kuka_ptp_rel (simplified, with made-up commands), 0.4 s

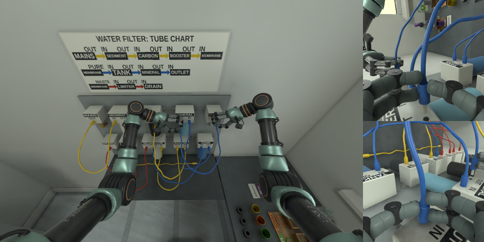R joints 41 16 83 65 -106 -71, 611 -175 426, 15 74 -66, -8 67 73, 6, tips 0 -12 130, 12 10 131, -12 11 132. L joints 39 -3 78 64 -103 -71, 584 1 427, -4 -90 -44, 12 43 -89, 5, tips 0 12 130, 12 -9 131, -12 -11 132. Torso joints 891. Base. Head 0 41. Camera 138 -1 861, 75 0 -66, 0 -100 0

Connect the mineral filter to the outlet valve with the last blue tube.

R: PTP_REL {A1 -0.03, A2 0.01, A3 0.06, A4 0.02, A5 0.00, A6 0.03}
R: GRIP(0.2)
L: PTP_REL {A1 0.79, A2 0.32, A3 -1.30, A4 0.49, A5 -0.43, A6 -0.20}
L: GRIP(0.0)
SET_base({forward -0.3, left 0.0, turn_left 0.01})
